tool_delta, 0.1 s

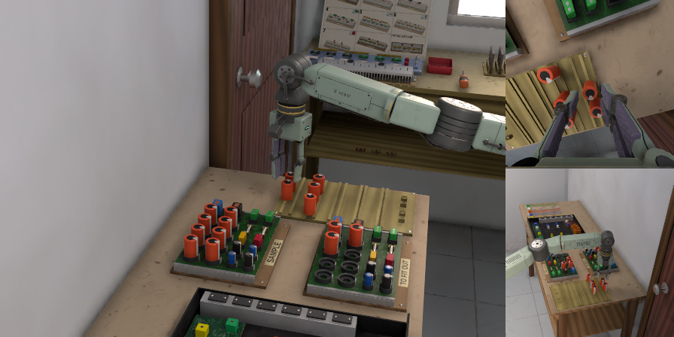R 101 733 1514, 0 100 0, -85 0 53, 38. Base. Camera 809, 1 43 90, 100 -3 0

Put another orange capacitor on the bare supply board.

R499501508500500500500 B500500500
